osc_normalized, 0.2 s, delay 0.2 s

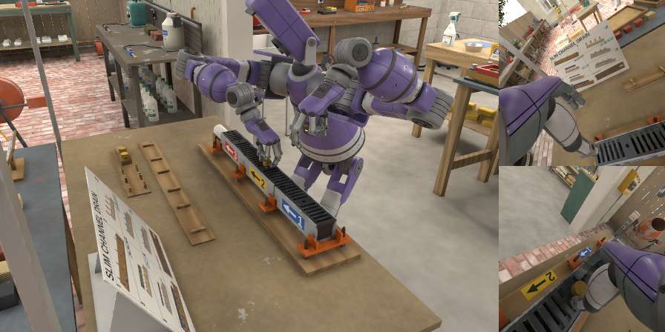R 379 97 137, 0 0 -100, -1 100 0, 31, tips 14 24 124, 24 69 125, 6 69 125, -10 40 66. L 479 322 318, 0 0 -100, -99 17 0, 71, tips 15 -4 125, 24 -90 125, 6 -90 126, -10 -40 66. Base. Camera 1237 850 728, -63 -62 -47, -70 72 0

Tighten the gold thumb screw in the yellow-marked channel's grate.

[0.000, 0.000, 0.000, -0.006, -0.002, 0.636, 0.35, 0.000, 0.000, 0.000, 0.000, 0.000, 0.000, 0.000, 0.000, 0.000, 0.000, 0.000, 0.000, 0.000, 0.000, 0.000, 0.000, 0.000, 0.000, -0.49, 0.000, 0.000, 0.000, 0.000, 0.000, 0.000, 0.000, 0.000, 0.000, 0.000, 0.000, 0.000, 0.000, 0.000, 0.000]
